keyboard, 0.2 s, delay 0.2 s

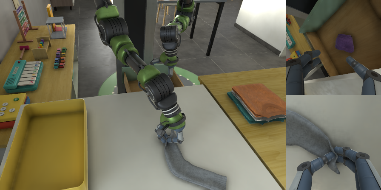R 123 621 478, -2 100 1, -82 -2 57, 0, tips 0 -5 137, 12 10 142, -12 10 141. L 103 597 898, -41 89 20, 80 45 -39, 66, tips 0 42 145, 12 -41 147, -12 -41 147. Base. Camera 1416, 3 64 77, 100 -4 0

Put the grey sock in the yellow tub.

R> d2 s1 thumb 0 -4 3 index 0 3 2 middle 0 2 2
